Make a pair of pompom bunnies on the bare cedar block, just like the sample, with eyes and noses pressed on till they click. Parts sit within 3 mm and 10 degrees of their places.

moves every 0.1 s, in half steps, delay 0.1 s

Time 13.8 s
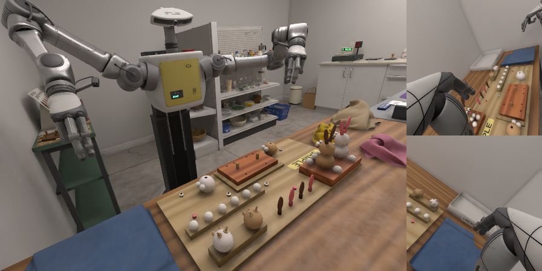C523 R421547356511598486549482415104t509490633i526612635m507613635r489543571e344465437 L583533455478597486517518597104t509510633i526388635m506387635r489457571e605519569

R541514436491508492500e472616426
R553518442494506494500
R569522450499502497500e510620410
R585524463503498499500e528618408
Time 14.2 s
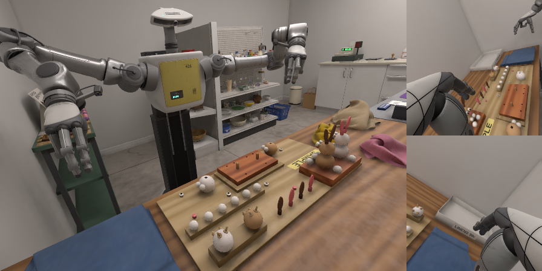C523 R429550344515597481544477413104t509490633i526612635m507613635r489543571e341483425 L583533455478597486517518597104t509510633i526388635m506387635r489457571e605519569

R600522476505494503500e551606406
R608522490508492506500
R616518503509486508500
R617514516509482508500
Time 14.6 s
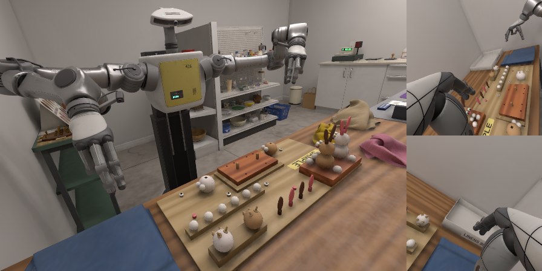C523 R449556338514598487547482414104t509490633i526612635m506613635r489543571e350505406 L583533455479597486517518597104t509510633i526388635m506387635r489457571e605519569

R612506527508482510500e592558431
R603500533507480512500e591548443
R591498537507480512500e587532453
R576496534505482511500e578522463
